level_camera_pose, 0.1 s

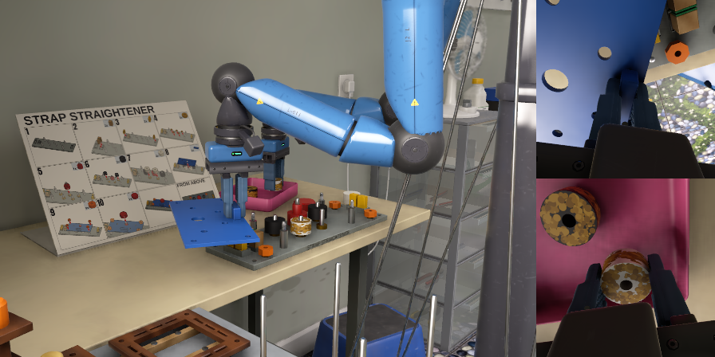R 17 376 1492, 0 100 0, 42 0 91, 43. L -60 300 996, 0 100 0, 97 0 26, 13. Base. Camera 404, 0 24 97, 100 0 0
R504594623500600500542500591043 L485575499500600500597500526013 B500500500

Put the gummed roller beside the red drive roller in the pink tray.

R504597623500600500542500591033 L485575499500600500597500526000
